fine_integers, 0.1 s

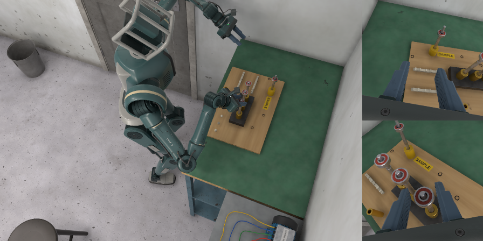R 474 -113 197, 66 39 -64, 50 -86 0, 37. L 487 200 265, 72 -36 -59, -45 -89 -1, 39. Base. Camera 291 -1004 1601, -6 49 -87, 100 2 -6
47448,-11327,19696,-25688,-6898,-11996,3715,48709,20044,26497,25599,-6091,13043,3906,0,0,0

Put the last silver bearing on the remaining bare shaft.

47434,-11322,19702,-25694,-6890,-11979,3944,48707,20042,26499,25598,-6092,13044,3906,2,-2,0
